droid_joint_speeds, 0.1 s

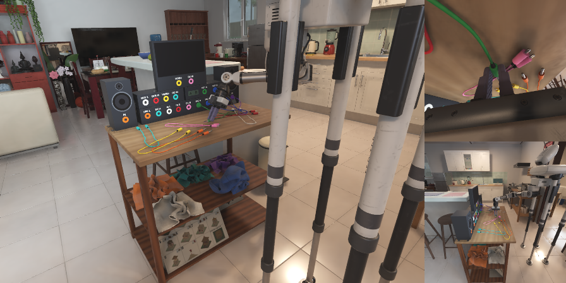R joints 70 77 -98 108 101 -68 -57, 692 4 830, 0 53 -85, -100 -1 0, 13. Torso joints 653. Base. Camera -313 671 1209, 77 -51 -39, -57 -82 -5

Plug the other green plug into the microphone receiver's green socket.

[0.14, 0.11, 0.17, 0.12, -0.03, 0.06, 0.48, 1.00, 0.000, 0.000, 0.000, 0.00]
